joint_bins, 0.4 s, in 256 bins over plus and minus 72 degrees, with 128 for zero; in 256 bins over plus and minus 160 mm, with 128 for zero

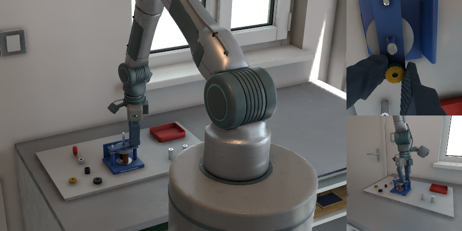R joints -1 55 99 -10 17 121, 620 -3 104, 14 -5 -99, 92 -36 15, 23. Torso joints 370. Base. Camera -915 680 977, 80 -43 -43, -47 -88 1

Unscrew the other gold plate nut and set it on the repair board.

131 128 128 159 128 31 37 128 128 128 128
